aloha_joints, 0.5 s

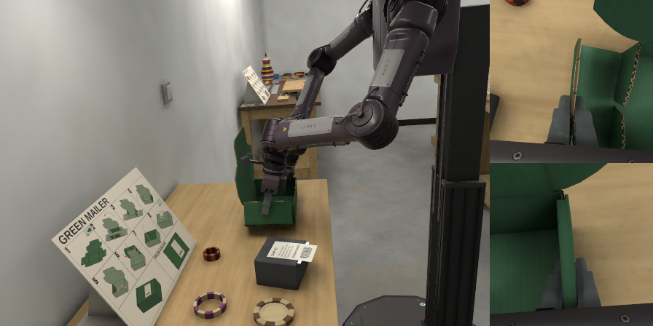R joints 54 28 -113 76 -15 -41 120, 501 -120 24, 51 1 -86, 1 -100 0, 9. L joints 24 32 -48 85 -56 -60 100, 479 179 94, 25 10 -96, 3 -99 -10, 3. Torso joints 929. Base. Camera 301 1274 639, 19 -92 -33, -98 -16 -11
[0.426, 0.558, -0.836, 1.490, -0.974, -1.050, 1.744, 0.02, 0.945, 0.480, -1.964, 1.323, -0.263, -0.707, 2.091, 0.08, 0.929, 0.000, 0.000, 0.000]

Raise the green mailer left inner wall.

[0.456, 0.320, -0.772, 1.423, -1.181, -1.334, 1.901, 0.08, 0.926, 0.462, -1.988, 1.281, -0.221, -0.700, 2.082, 0.00, 0.929, 0.000, 0.000, 0.000]
